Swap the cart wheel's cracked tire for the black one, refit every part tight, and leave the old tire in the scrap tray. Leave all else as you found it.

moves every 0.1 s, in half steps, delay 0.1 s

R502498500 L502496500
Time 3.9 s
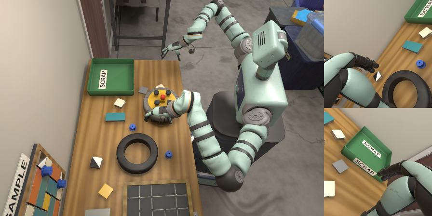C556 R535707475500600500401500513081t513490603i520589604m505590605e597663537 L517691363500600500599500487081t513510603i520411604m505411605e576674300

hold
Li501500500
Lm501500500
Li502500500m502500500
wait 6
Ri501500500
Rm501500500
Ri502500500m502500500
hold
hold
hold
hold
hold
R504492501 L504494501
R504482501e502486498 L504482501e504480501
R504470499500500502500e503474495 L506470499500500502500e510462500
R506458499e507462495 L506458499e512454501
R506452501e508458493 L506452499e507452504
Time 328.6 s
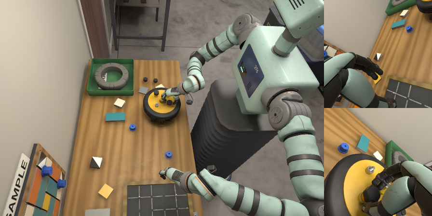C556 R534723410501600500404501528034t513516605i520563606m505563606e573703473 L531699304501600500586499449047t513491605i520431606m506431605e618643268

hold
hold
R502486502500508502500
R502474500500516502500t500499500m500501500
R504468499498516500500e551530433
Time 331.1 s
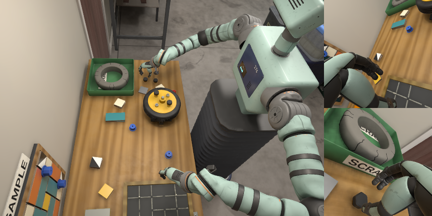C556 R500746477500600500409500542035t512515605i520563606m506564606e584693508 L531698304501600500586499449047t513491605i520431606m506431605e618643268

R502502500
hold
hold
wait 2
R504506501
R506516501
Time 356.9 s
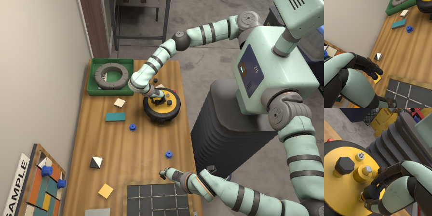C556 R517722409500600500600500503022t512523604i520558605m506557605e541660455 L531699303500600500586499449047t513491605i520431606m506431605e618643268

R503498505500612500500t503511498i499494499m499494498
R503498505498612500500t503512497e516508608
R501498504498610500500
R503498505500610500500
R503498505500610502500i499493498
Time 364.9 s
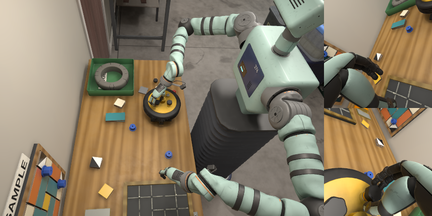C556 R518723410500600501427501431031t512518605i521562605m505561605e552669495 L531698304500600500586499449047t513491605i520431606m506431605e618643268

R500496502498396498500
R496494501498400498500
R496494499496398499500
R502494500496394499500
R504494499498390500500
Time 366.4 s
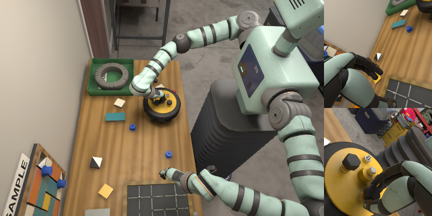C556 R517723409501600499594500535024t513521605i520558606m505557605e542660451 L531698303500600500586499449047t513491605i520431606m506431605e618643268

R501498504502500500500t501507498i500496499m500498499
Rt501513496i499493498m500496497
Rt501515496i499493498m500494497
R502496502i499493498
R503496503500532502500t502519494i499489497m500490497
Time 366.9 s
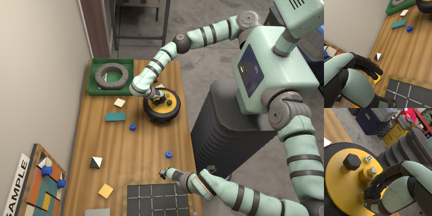C556 R517723409501600500594499535021t512523604i520558605m505557605e542660450 L531699304501600500586499449047t513491605i520431606m506431605e618643268

R503496503500578502500t503520493e493500550
R501496504500604500500t503521493i498489497m500490496
R501496504500610500500i498489497
R501496504498610500500
R501496504498610500500e517508604
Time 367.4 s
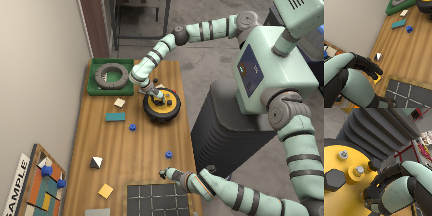C556 R517723409500600501590500456021t512523604i520557605m505556605e541661466 L531698304501600500586499449047t513491605i520431606m506431605e618643268

R503498505498610500500
R503498505500610502500
R501498504500610502500
R501498504500610502500
R503498505498604500500
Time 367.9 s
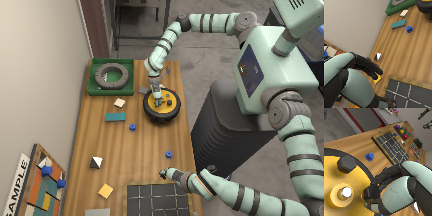C556 R517723409500600502507502400020t512523604i521557605m505556605e547660492 L531698304500600500586499449047t513491605i520431606m506431605e618643268

R505498503496594499500e517510526
R506498501498592500500
R506498501500602502500t505521493
R504498501499608504500
R504496501499610504500
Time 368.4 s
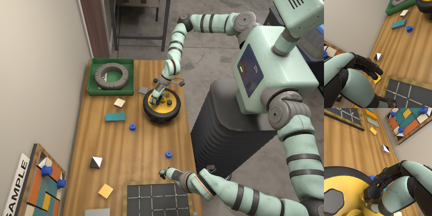C556 R517723410501600500423501437020t512523604i521557605m505556605e551664497 L531699304501600500586499449047t513491605i520431606m506431605e618643268

R502496500500612502500
R502498498502612500500
R502496498502602502500
R502496500502584502500e509544422
R502496500502560502500
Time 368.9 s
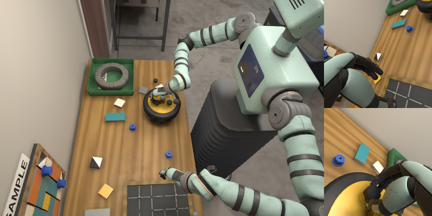C556 R518723409500600499405501531020t510523604i521556605m506556605e553681479 L531699303501600500586499449047t513491605i520431606m506431605e618643268

R502496502502530502500t509521493
R502496502502510500500t507513497i498494498m499493498
Rt502502500i500499500m500499500
R502496502500500500500t501499500i500501500m500501500
Rt501499500i500502500m500501500
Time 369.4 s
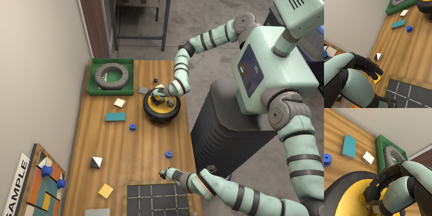C556 R518723409500600500413500549022t508522604i521557605m506557605e554685471 L531698304500600500586499449047t513491605i520431606m506431605e618643268

Rt501498500i500502500m500502500
Rt501498500i500503500m500502500
Rt502494500i500505500m500505500
Rt503495500i499504500m500504500
Rt503497500i499502500
R502494502500496500500
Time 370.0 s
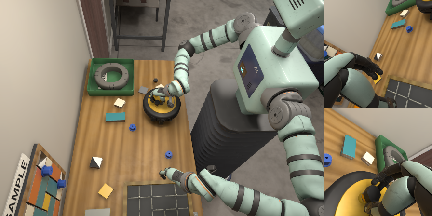C556 R518723409500600500413500549033t510517604i521562605m506562605e554685471 L531699304501600500586499449047t513491605i520431606m506431605e618643268

R502486502500482500500
R503478503500470500500t501499500i500501500m500501500
R503474503500464500500
R501470504498466500500
R502464511498478500500
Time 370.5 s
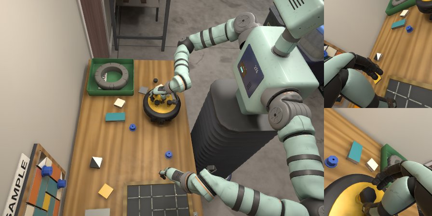C556 R518719409500600501405500531035t512516604i520563605m506563605e552682476 L531698304500600500586499449047t513491605i520431606m506431605e618643268

R501464525500486500500
R499472551500488500500
R500486576500486500500
R501506592500482500500
R501524598500482500500e548478602
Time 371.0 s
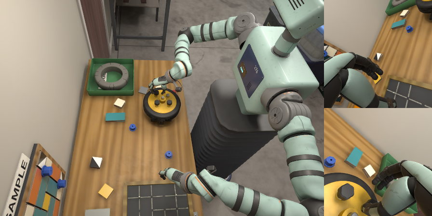C556 R517712419500600500401500514036t512515604i520564605m506564605e554676490 L531699303501600500586499449047t513491605i520431606m506431605e618643268

R499534598500482500500
R498540594500480500500
R499544590500480500500
R501546588500482500500
R502550586500482500500
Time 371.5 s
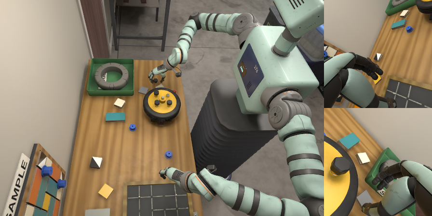C556 R517722446499600500400499495036t512515604i520564605m506564605e570670516 L531698304500600500586499449047t513491605i520431606m506431605e618643268

R500554586500482500500
R499556582498480500500
R500558576498482500500
R500558566500484500500
R502550547500486500500
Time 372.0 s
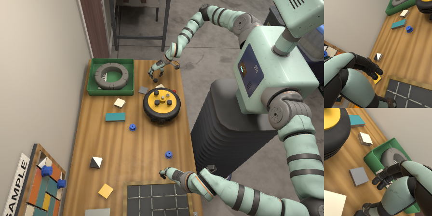C556 R516738469500600500403500478036t512515604i520564605m506564605e583665527 L531698304500600500586499449047t513491605i520431606m506431605e618643268

R501534525500490500500
R502520511
R503508503500498500500
hold
R502496500
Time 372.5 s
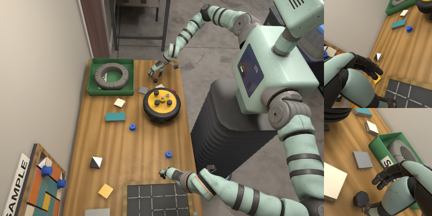C556 R516747476500600500405500470036t512515604i520564605m506564605e584666527 L531698304501600500586499449047t513491605i520431606m506431605e618643268

hold
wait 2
R500496498
hold
hold
R504506501
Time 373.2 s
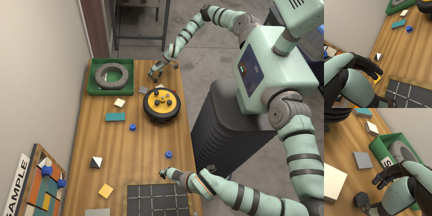C556 R516747476500600500405500470036t512515604i520564605m506564605e584666527 L531698304501600500586499449047t513491605i520431606m506431605e618643268

R505516503
R505524503
R503526503
R502522500
R502516500t500503500i500497500m500497500
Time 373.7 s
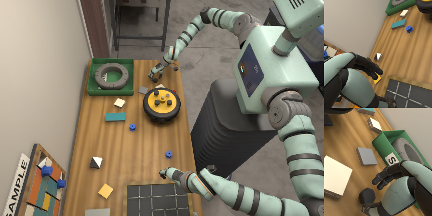C556 R517752476500600500405500470036t512515604i520564605m506564605e585669526 L531698304501600500586499449047t513491605i520431606m506431605e618643268

R502508500t500505500i500495500m500495500
R502500500500498500500i500495500m500495500
Rt500504500i500495500m500495500
Rt500504500i500495500m500495500
hold
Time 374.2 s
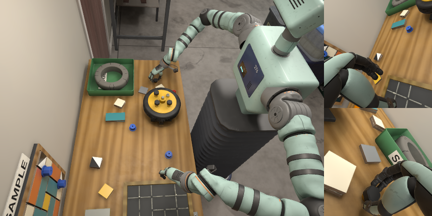C556 R517755476500600500405500469026t513520604i520558605m506558605e585671525 L531698304500600500586499449047t513491605i520431606m506431605e618643268

Ri499498499m500499499
R502496500t501509498i499497499m499497499
R502486500t501514496i499495498m499495497e497486505
R502472500m500495498
R504466501500496500500t501513497i499492498m500493498
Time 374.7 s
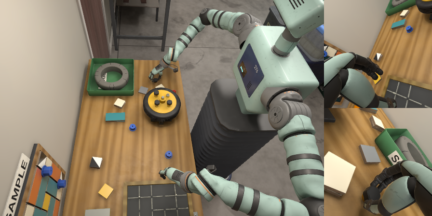C556 R516754476500600500405500469022t513522604i520556605m505556605e584670526 L531699304501600500586499449047t513491605i520431606m506431605e618643268

R502460500500490500500
R504456493500474500500
R508450483500458500500
R510446473498448500500
R511446466498444500500
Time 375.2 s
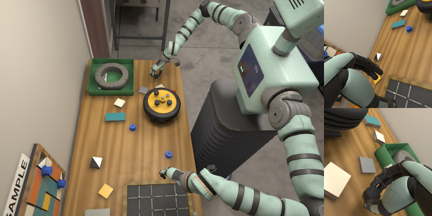C556 R517743474500600500413500451021t513522604i520555605m505556605e581658528 L531698304501600500586499449047t513491605i520431606m506431605e618643268

R514452462498446500500
R514458462500448498500
R513460460502448500500e469462481
R516458452500444500500e493502494
R521460449498442498500
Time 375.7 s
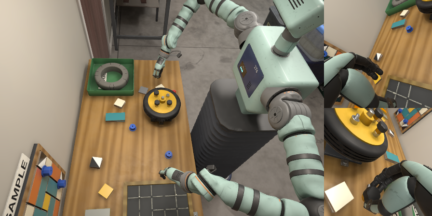C556 R520731464499600501448500415021t513521604i520555605m505556605e570640524 L531698304501600500586499449047t513491605i520431606m506431605e618643268

R519462449498442500500
R518466447498442500500
R518468445500442500500
R518470445500442500500
R518472445500442498500e459504463
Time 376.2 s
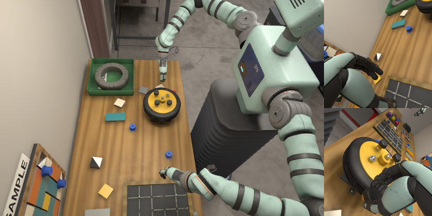C556 R525722449500600500501500400021t513521604i520555605m505556605e565643520 L531698304500600500586499449047t513491605i520431606m506431605e618643268

R520474445500442498500e453502453
R520476443500444500500e452506447
R520482443500444500500e455510443
R520488443500444500500e456514437
R516498456498454500500e463508443
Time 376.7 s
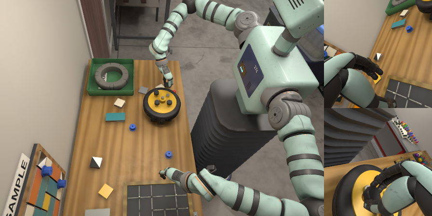C556 R530716433500600500554500416021t513521604i520555605m505556605e553645507 L531698304501600500586499449047t513491605i520431606m506431605e618643268

R512510474500468500500e476514458
R506508489500482500500e489512477
hold
hold
R503498503
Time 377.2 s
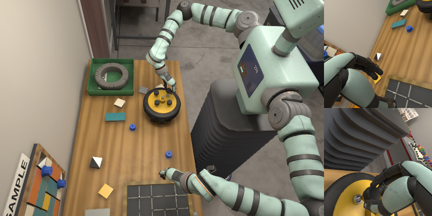C556 R532717426500600500575500433021t513521604i520555605m505556605e547647498 L531699304501600500586499449047t513491605i520431606m506431605e618643268

hold
hold
hold
R502498502t500514496i499494499m500494498
hold
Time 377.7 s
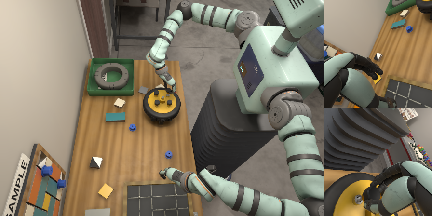C556 R532717426500600500574500433021t513521604i520555605m505556605e547647498 L531699304501600500586499449047t513491605i520431606m506431605e618643268

hold
R503504505
R503512503
R503512503
R503510503
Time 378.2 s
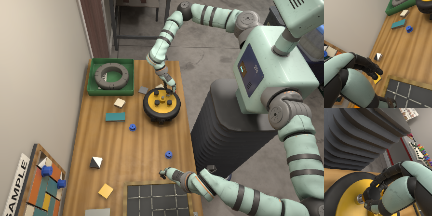C556 R532719426500600500574500433021t512522604i520556606m505556605e547649498 L531698304501600500586499449047t513491605i520431606m506431605e618643268

R502510502
R502510502500508500500
R502504502500546500500
R500502502502588502500t502514496i499492498m500493497
R499502504502606502500e531470554
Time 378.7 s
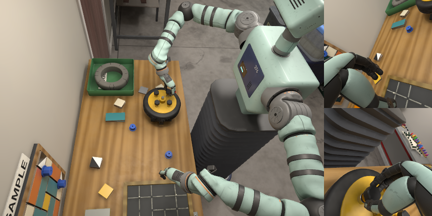C556 R533721427500600501556500417021t512522604i520556606m505556605e549650501 L531698304500600500586499449047t513491605i520431606m506431605e618643268

R499502506500608502500
R499502504498592502500e507442516
R503502503498574500500e511480517
R503502503498566498500e532550533
R503502503498580500500e545596536
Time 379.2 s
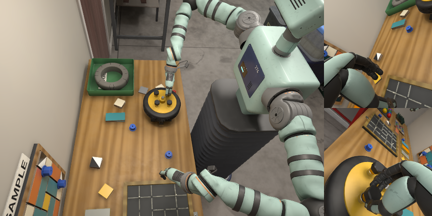C556 R533722426500600501474501403021t511522604i521555605m506556605e554640510 L531699303500600500586499449047t513491605i520431606m506431605e618643268

R503502505500598502500
R503500505499610504500
R501500504499612504500
R502500502500612502500
R502500502500610502500
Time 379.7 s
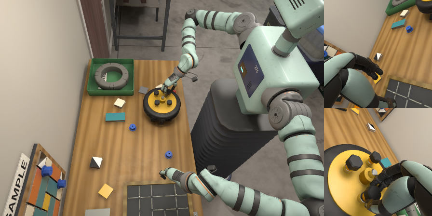C556 R533722427501600500406501466021t512523604i521556606m506557605e561665511 L531698303500600500586499449047t513491605i520431606m506431605e618643268

R501500504502600502500e488574422
R503500503502586502500t503512497m499493498
R502500502502554502500t501506499i499497499m500497499
Rt499500500i500501500m500501500
R503500505500504500500t500499500
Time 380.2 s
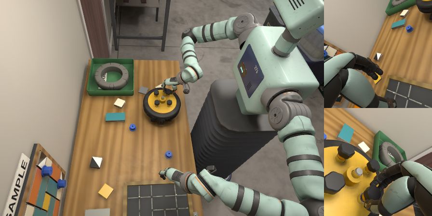C556 R533722426500600500407500537022t512522604i521556606m506557605e559682493 L531699303501600500586499449047t513491605i520431606m506431605e618643268

Rt500499500i500502500m500502500
R501500504500470500500t500498500i500502500m500502500e503482525
R502498502500424500500t500497500i500503500m500503500
R502496502500398500500
R502496502498390500500i500503500
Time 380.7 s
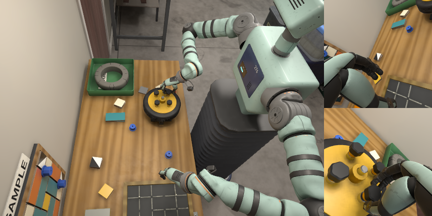C556 R533722427501600501400501501029t512519604i521560606m506560605e560678499 L531699304501600500586499449047t513491605i520431606m506431605e618643268

R502496502498388500500i499502499m500501500
R502494502498388500500e504412548
R500494500498396500500i499500500
R500494500496404499500
R500494500497412497500e460406477
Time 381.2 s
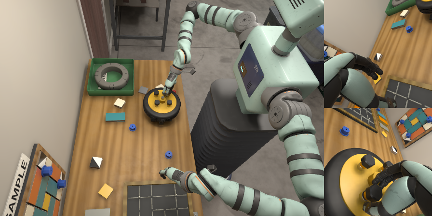C556 R533723427500600502447502415032t512518604i520562605m506561605e561656514 L531698304501600500586499449047t513491605i520431606m506431605e618643268

R498494502498422500500
R496494501500428502500e480488477
R498494500500424500500
R502496500498408498500
R502496500498394498500
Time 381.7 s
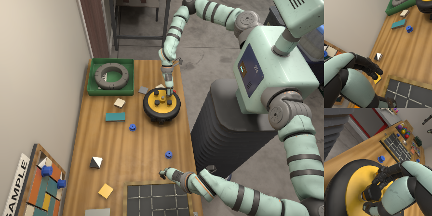C556 R532722427500600502520502402031t512518604i520562606m506561605e554646509 L531698304500600500586499449047t513491605i520431606m506431605e618643268

R502496498498390498500
R502496498498390500500
R502496498500392500500
R504496499502392500500e462496412
R504496501502390502500
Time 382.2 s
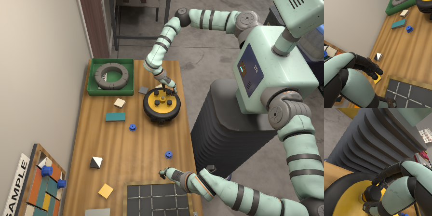C556 R532722426501600499595499468031t512518604i520562606m506561605e545653492 L531699304501600500586499449047t513491605i520431606m506431605e618643268

R502496502502390502500t501503500i500495500m500497500
R502496502502392502500t501504500i500494500m500495500
R502498502502406502500i500494499
R502498502502448500500t500503500i500499499m500495500
Rt500499500m500495500
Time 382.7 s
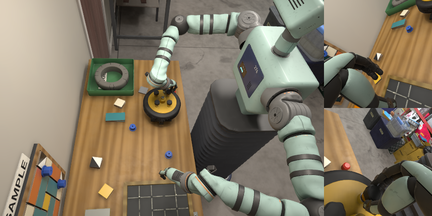C556 R533722426501600499581500558024t513520604i520558605m506557605e540652473 L531698304500600500586499449047t513491605i520431606m506431605e618643268

R501498504502498502500t500502500i500497500m500499500
R501498504502512502500t500507498i499494499m500498498
R502498502500554502500t501513497i499493499m499495498
R500498502500592500500t501514496i499493498m499494497
R499498504500608500500t502514497i499492499m500493498e514500560
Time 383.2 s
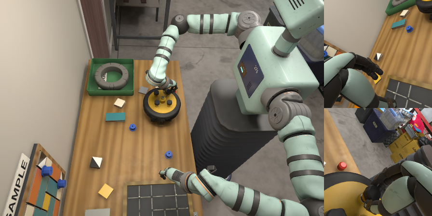C556 R533722426500600500593500536022t512522604i520557605m505556605e540652475 L531699304501600500586499449047t513491605i520431606m506431605e618643268

R501498504500610500500i499492498
R501498504500608500500m500493498
R501498504500608502500
R501498504500610502500e541496585
R501498504498610500500
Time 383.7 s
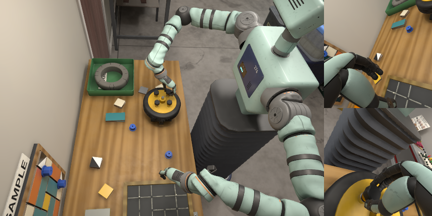C556 R532722426500600501578501437021t512522604i521556605m505556605e546652494 L531698304500600500586499449047t513491605i520431606m506431605e618643268

R501500504498610502500e539474568
R501500504500606502500
R503498505500594502500
R505498503498580500500e517480524
R506500501498578500500e534544532
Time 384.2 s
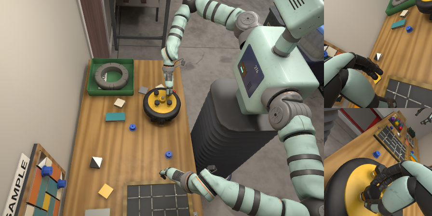C556 R532722427500600501492501400021t512523604i521557605m505556605e554644509 L531698304500600500586499449047t513491605i520431606m506431605e618643268

R505500503500586500500t504513496i498492498
R505500503500596502500e537588516
R505498503499604504500
R503498503499608504500
R504498501500610502500
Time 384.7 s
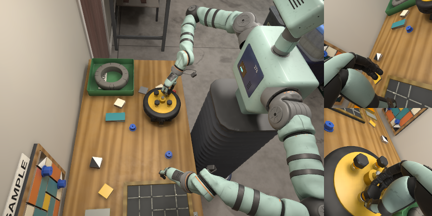C556 R533722427501600500418501443021t513523604i520557605m505556605e563661514 L531698304501600500586499449047t513491605i520431606m506431605e618643268

R504498501502610502500
R502498500502610502500e489586410
R502498500502598502500t501509498i499493499m500496499
R502496498503556503500t500503500i500498500m500499500
Rt499500500i500501500m500501500
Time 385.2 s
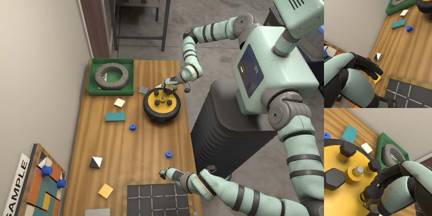C556 R533722427501600499406501535022t513522604i520557606m505555605e561684495 L531699303501600500586499449047t513491605i520431606m506431605e618643268

R502498502t501499500i500502500m500502500
Rt501499500i500503500m500502500
Rt501498500i500503500m500503500
Rt501498500i500503500m500503500
hold
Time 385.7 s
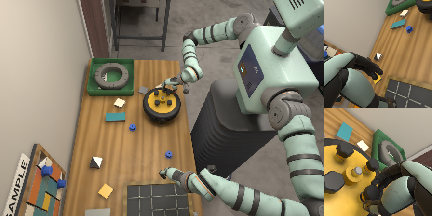C556 R533722427500600500407500538028t513519604i521560606m505559605e561686492 L531698304500600500586499449047t513491605i520431606m506431605e618643268

R502498502500490500500t500498500m500502500
R503498503498450500500t499499500
R502498502498410500500t499499500e499430580
R501496504500392500500
R501496504498388500500
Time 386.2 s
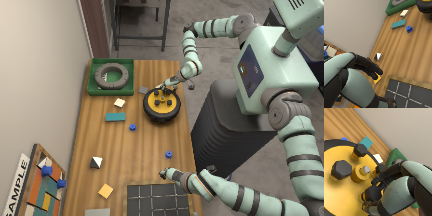C556 R533722427501600501400501492031t513518604i521562606m505561605e561678501 L531698304500600500586499449047t513491605i520431606m506431605e618643268

R502496502498388500500
R502496502498390500500e498412538
R500496500498398498500
R500496500497406497500e465408490
R500494502496412499500
